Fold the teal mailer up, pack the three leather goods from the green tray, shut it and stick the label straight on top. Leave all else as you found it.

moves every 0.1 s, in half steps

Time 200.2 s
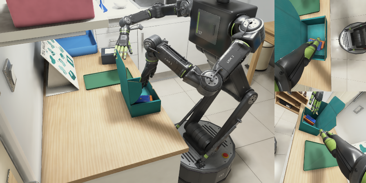C536 R478670575498598483488483402030t558603575i527643598m504652603r483640602l461619589e535623656 L522662483546582466565443450028t556396574i526359600m504347602r483355597l460377585e570636447

R498498496l499504495 L502506498
R487500489i500499500 L502522496500502500500e505494490
R474502480500502500500t500501499 L502538494e509492483
R461502467500504500500i500499500 L501546492500502500500e509492483
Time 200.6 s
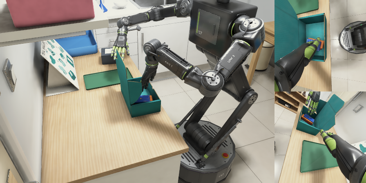C536 R474670573498598483487483402028t556603575i526639602m504653602r482645597l460622585e532628653 L521667483546582465564442450028t556396574i526359600m504347602r483355597l460377585e572635445

R457502462i501504495 L501550492e511498487
R466500469 L500542494
R480500474 L502534496
R495498467500502502500 L504528500
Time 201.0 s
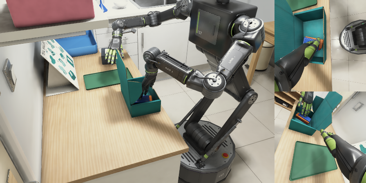C536 R466671566498598483486483402028t556604574i527640601m504653602r482645597l460623585e526634644 L521676482545582465564443449029t556396574i526359600m504346601r483355597l460377585e574636443

R504498456i500503496 L506526500m500501501
R506500446 L506522498
R510502451 L504520498497502492500m500502502
R524500472500498500500i502504494 Lm501504504
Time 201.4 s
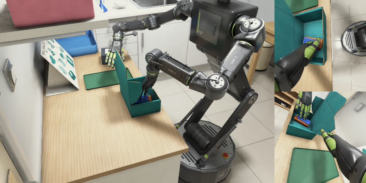C536 R468671555497598483485482403028t556604574i527640601m504653602r482645597l460623585e523638639 L520678482541585467567448447030t556396574i526359600m504345599r483355597l460377585e576637442

R536498499500496500500i501504494 Lm501504504
R549500516500494500500 L508514501m501503504
R555504518500494500500i500503496m501500500 Lm501502503
R557506511500494500500i500499500m502500500 Lm501503504
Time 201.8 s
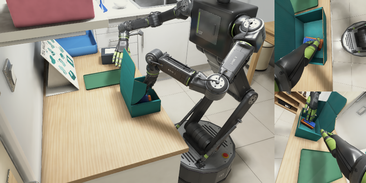C536 R479672558498598483489483402028t556604574i527641600m502653602r482645597l460623585e528635645 L520678482541585467567448447030t556396574i526359600m504344599r483355597l460377585e576638442

R556506497 Lm501504505
R556506482500502500500i500503496 Lm501505506
R553504470500510500500m505500500 L508514499
R547502460500518500500 Lm502506507
